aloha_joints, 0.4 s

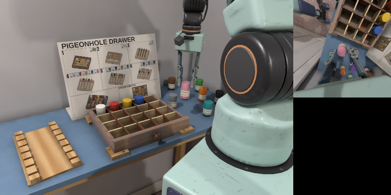R joints 32 32 -17 106 13 45 15, 361 -344 161, -1 1 -100, 95 32 0, 34. Torso joints 404. Camera -44 377 489, 57 -69 -44, -76 -65 2
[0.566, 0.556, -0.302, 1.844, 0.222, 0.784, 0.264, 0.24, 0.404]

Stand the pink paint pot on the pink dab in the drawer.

[0.435, 0.705, -0.281, 1.570, 0.233, 0.906, 0.450, 0.01, 0.405]
